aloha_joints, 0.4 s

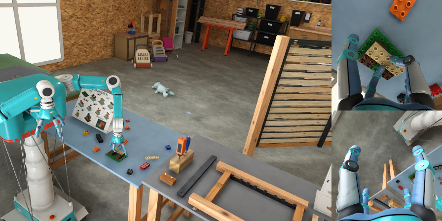R joints 96 45 -51 87 102 -115 -23, 455 -157 423, 0 0 -100, 0 100 0, 126, tips 0 -73 123, 72 0 123, 0 72 123, -72 0 123. L joints 88 56 -118 92 -83 46 138, 469 321 42, 1 2 -100, 1 100 2, 18, tips 0 17 123, 75 0 122, 0 -15 122, -75 0 122. Torso joints 433. Base. Camera 1451 -790 1129, -44 77 -45, 84 54 10
[1.530, 0.986, -2.061, 1.610, -1.441, 0.811, 2.404, 0.15, 0.000, 0.017, 0.123, 0.075, 0.000, 0.122, 0.000, -0.015, 0.122, -0.075, 0.000, 0.122, 1.680, 0.788, -0.899, 1.524, 1.778, -2.011, -0.398, 1.00, 0.000, -0.073, 0.123, 0.072, 0.000, 0.123, 0.000, 0.072, 0.123, -0.072, 0.000, 0.123, 0.433, 0.000, 0.000, 0.000]

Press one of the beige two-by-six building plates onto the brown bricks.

[1.524, 0.987, -2.058, 1.609, -1.429, 0.816, 2.392, 0.02, 0.000, 0.009, 0.120, 0.080, 0.000, 0.119, 0.000, -0.005, 0.118, -0.081, 0.000, 0.119, 1.683, 0.786, -0.899, 1.519, 1.778, -2.013, -0.400, 1.00, 0.000, -0.073, 0.123, 0.072, 0.000, 0.123, 0.000, 0.072, 0.123, -0.072, 0.000, 0.123, 0.432, 0.000, 0.000, 0.000]
